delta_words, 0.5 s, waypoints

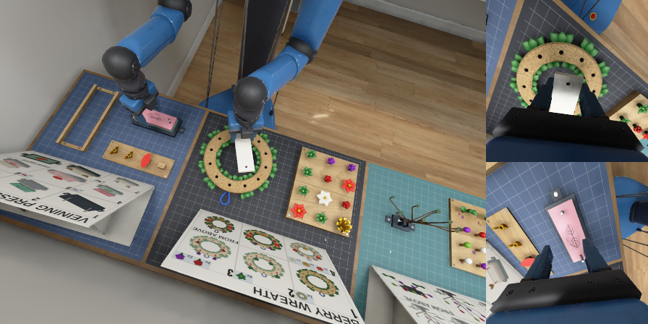R -244 672 394, 0 100 0, 50 0 86, 59. L 57 659 321, 0 100 0, 99 0 12, 50. Base. Camera 758, 8 94 33, 100 -9 0

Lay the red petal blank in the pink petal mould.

R left 10 up 8 near 92 cw 47 close 23 L right 0 tipaway 0 close 10 B500500500
